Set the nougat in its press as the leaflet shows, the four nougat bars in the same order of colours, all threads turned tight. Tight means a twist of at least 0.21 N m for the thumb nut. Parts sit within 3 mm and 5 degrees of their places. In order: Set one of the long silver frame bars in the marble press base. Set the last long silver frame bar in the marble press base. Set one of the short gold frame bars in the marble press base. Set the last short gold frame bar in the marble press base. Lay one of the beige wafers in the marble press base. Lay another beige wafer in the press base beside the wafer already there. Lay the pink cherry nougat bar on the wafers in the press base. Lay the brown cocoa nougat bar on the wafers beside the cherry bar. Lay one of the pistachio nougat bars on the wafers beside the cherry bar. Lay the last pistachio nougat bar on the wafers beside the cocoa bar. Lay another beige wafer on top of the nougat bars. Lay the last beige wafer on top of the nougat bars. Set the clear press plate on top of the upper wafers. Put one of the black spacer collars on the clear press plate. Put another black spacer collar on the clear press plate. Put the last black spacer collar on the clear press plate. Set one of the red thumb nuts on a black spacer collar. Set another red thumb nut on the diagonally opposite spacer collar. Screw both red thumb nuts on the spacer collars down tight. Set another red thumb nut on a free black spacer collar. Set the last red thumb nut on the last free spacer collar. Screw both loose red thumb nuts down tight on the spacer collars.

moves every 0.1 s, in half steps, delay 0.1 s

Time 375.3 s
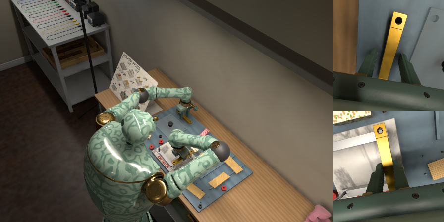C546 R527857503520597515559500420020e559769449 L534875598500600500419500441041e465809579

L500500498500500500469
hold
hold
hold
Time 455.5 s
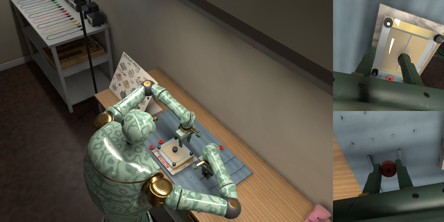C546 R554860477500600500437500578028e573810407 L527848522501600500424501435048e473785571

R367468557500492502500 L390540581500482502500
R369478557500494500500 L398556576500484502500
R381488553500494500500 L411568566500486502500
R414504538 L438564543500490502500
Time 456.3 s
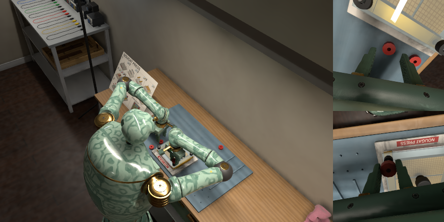C546 R515855494500600500432500573028e568803445 L496867544500600500437500422048e441796589

R498498500
R498498500 L500500498
R498502498502500500500 L500512498
R498506496502498500500e502516496 L498526498
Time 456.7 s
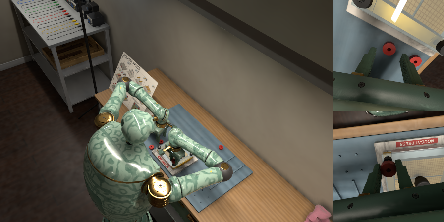C546 R514855494499600499431500573028e568803445 L496867544500600500437500422048e441796589

R498510496 L498536498
R500510498 L498540498
R500510500 L498534500
R498510500 L500522500
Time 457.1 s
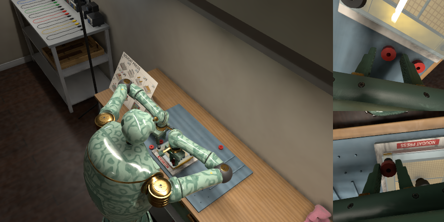C546 R514857494499600500431499572028e568806445 L495874544499600500437500422048e442801589

L500510500
hold
hold
L500502500500500500470
hold
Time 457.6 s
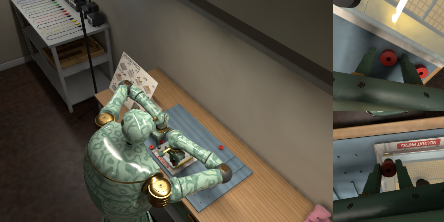C546 R514858494499600500431499572028e568806445 L495877544500600500437500422048e442803589

hold
hold
hold
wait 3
L498478500
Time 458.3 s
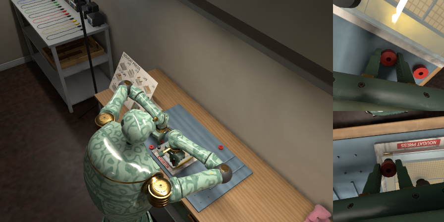C546 R514858494500600500431499572028e568806445 L496877544500600500437500422029e442803589

L502452500500494500500
L516416498500472498500
L530396495500446500500
L542410493500422500500
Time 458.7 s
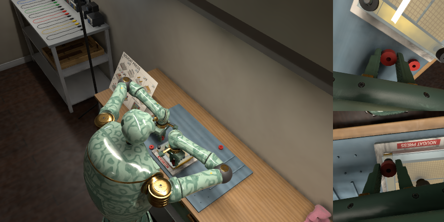C546 R514858494499600500431499572028e568806445 L498865544501600500448500414029e442797589

L549438493500408500500
L553464492498402500500
L554478494498402500500
L554492494500404500500
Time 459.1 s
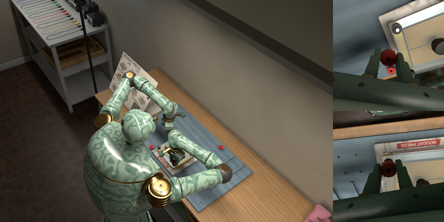C546 R514858494499600501431499572028e568806445 L508853543500600500512500401029e450783585

L550504495500410498500
L536516496500430498500
L522522498500456498500
L510516499500480500500
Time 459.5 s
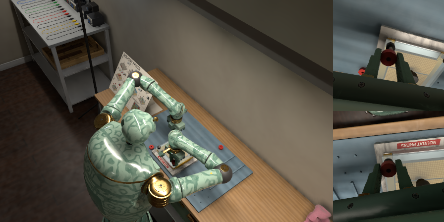C546 R514858494499600501431499572028e568806445 L517854542500600500562500421029e458778580

L502506500500494500500
hold
L498500500
hold
L500504500
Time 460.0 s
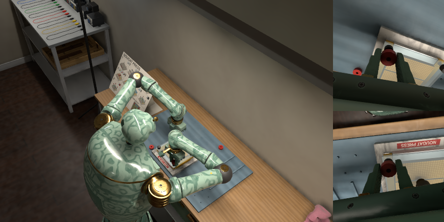C546 R514858494499600501431499572028e568806445 L518856542500600500569500427029e460778579

L500510500
L500512500
L500510500
L500506500
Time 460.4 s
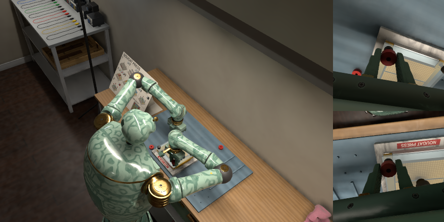C546 R514858494499600501431499572028e568806445 L518858542500600500568500427029e460779579

hold
hold
R498506500500524500500 L498504500500524500500
R498506500500554500500 L498504500500554500500
R498506500498586502500 L500504500500586500500
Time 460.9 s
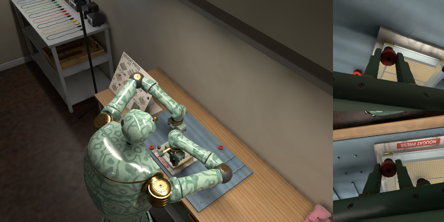C546 R514858494499600501435499576028e568805445 L518858542500600500564500423029e460780579

R498506500498608502500e500468502 L500504500500608500500
R498506500500620502500 L500504500500620500500
R498506500500622500500 L500504500500622500500
R500504500498622500500 L500504500500624500500
